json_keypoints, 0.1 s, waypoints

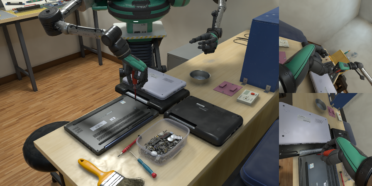R 490 -71 93, 9 -13 -99, -2 99 -13, 9, tips 19 33 124, 25 58 125, 6 56 125, -10 43 56, -22 42 51. L 363 211 207, 37 -93 -2, -93 -36 -3, 42, tips 15 -18 124, 23 -75 126, 6 -75 125, -10 -40 66, -21 -39 60. Base. Camera 1373 -137 584, -85 8 -51, 11 99 -2
{"right": {"points": [479.1, -55.5, 211.8, 490.1, -84.8, 95.1, 489.5, -56.3, 91.4], "thumb": [18.7, 33.1, 124.2], "index": [24.7, 58.0, 125.1], "middle": [6.1, 55.7, 124.7], "ring": [-9.8, 43.5, 55.8], "little": [-21.6, 42.3, 50.5]}, "left": {"points": [319.1, 323.1, 209.3, 334.2, 200.1, 205.8, 391.7, 222.6, 207.8], "thumb": [14.5, -18.1, 124.5], "index": [23.2, -74.8, 125.6], "middle": [5.9, -74.9, 125.4], "ring": [-10.2, -40.4, 66.1], "little": [-21.4, -38.8, 59.6]}, "base": [0.0, 0.0, 0.000]}

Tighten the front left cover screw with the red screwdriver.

{"right": {"points": [479.2, -55.4, 214.7, 489.7, -81.0, 97.5, 489.5, -60.6, 94.8], "thumb": [22.2, 52.6, 116.8], "index": [21.6, 47.8, 121.1], "middle": [6.2, 50.6, 122.3], "ring": [-9.9, 43.6, 55.7], "little": [-21.2, 42.4, 50.5]}, "left": {"points": [319.2, 322.3, 208.9, 334.2, 199.3, 205.4, 391.9, 221.9, 207.4], "thumb": [14.6, -18.2, 124.5], "index": [23.2, -74.9, 125.5], "middle": [5.9, -75.0, 125.4], "ring": [-10.2, -40.5, 65.6], "little": [-21.1, -38.8, 59.6]}, "base": [0.0, 0.2, 0.001]}
